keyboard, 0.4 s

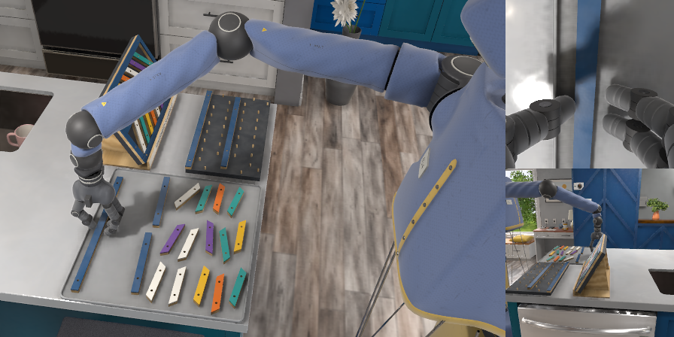R -353 1196 1042, 1 100 0, 99 -1 -11, 26, tips 0 -25 177, 15 24 179, -15 23 178. Base. Camera 2149, 4 67 74, 100 -6 0

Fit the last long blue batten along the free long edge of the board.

> d20 s2
